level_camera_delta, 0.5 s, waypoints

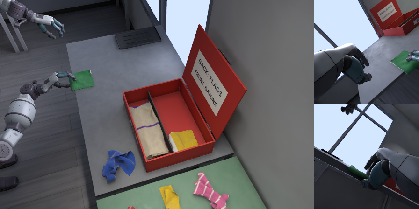R -537 1244 1181, 82 50 29, 47 -87 16, 41, tips 21 27 153, 30 88 155, 6 89 155. L -619 1051 1390, 34 94 3, -94 34 -6, 29, tips 21 -33 153, 30 -83 155, 6 -83 154. Base. Camera 1254, 0 78 63, 100 0 0

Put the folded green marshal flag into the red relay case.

R500492500499500501489t500506500i500495500m500494500 L500500500500500500500t500500500i500501500m500501500 B500500500
